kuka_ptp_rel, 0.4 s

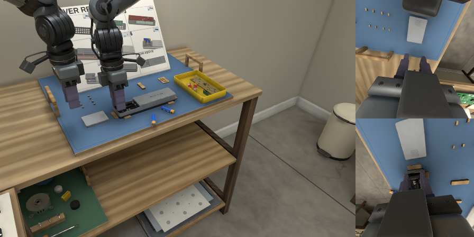R joints 56 -10 -110 69 -66 -19 80, 275 104 52, -12 0 -99, 99 -2 -12, 29. L joints 67 51 -115 118 -56 -33 61, 277 241 109, 0 1 -100, -100 0 0, 31. Torso joints 728. Base. Camera -412 356 530, 65 -47 -60, -56 -83 4

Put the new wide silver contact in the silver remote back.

R: PTP_REL {A1 0.55, A2 -0.36, A3 -1.93, A4 1.55, A5 1.34, A6 -2.46, A7 1.11}
R: GRIP(0.5)
L: PTP_REL {A1 -0.03, A2 -0.01, A3 -0.02, A4 -0.08, A5 0.07, A6 0.00, A7 -0.07}
